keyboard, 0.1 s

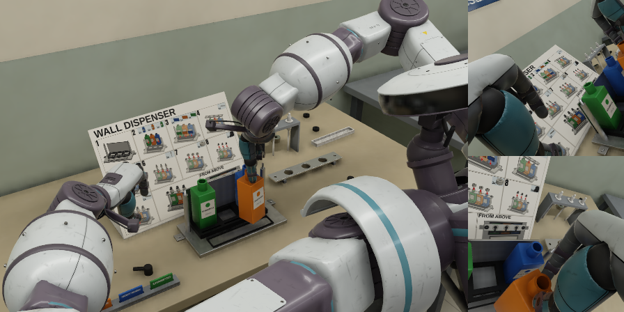R 35 675 1037, 1 100 0, 13 0 99, 8, tips 21 37 153, 24 74 155, 9 56 79. L -223 658 887, 10 86 49, -18 50 -85, 25, tips 22 -27 153, 22 -89 155, 9 -54 93. Base. Camera 1671, -1 52 85, 100 2 0

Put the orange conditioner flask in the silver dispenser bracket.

R> a15 f3 w7 e2 x8
